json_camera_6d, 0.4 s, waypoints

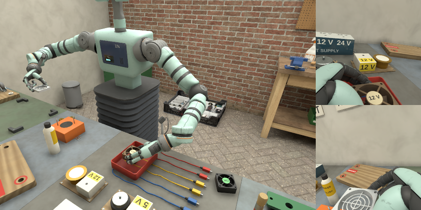R -568 -84 913, 70 71 -9, -50 39 -78, 37, tips 13 6 106, 12 72 106, 5 38 52. L -94 185 727, -72 30 62, 51 -37 78, 54, tips 13 -5 105, 17 -72 106, 3 -72 105. Base. Camera 544, 3 -89 -45
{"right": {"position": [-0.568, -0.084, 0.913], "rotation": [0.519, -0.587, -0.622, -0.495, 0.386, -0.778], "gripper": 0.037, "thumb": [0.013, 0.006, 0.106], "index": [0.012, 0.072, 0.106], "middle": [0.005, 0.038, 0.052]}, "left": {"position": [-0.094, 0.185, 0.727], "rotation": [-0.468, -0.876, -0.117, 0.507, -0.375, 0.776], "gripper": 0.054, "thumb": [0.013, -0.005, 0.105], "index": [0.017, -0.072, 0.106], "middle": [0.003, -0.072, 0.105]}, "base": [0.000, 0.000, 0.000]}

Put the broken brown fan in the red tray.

{"right": {"position": [-0.569, -0.084, 0.913], "rotation": [0.522, -0.587, -0.619, -0.494, 0.383, -0.780], "gripper": 0.022, "thumb": [0.014, 0.023, 0.105], "index": [0.014, 0.056, 0.105], "middle": [0.005, 0.038, 0.052]}, "left": {"position": [-0.094, 0.204, 0.737], "rotation": [-0.470, -0.875, -0.116, 0.506, -0.375, 0.777], "gripper": 0.042, "thumb": [0.013, -0.004, 0.105], "index": [0.017, -0.073, 0.106], "middle": [0.003, -0.073, 0.105]}, "base": [0.000, 0.000, 0.000]}
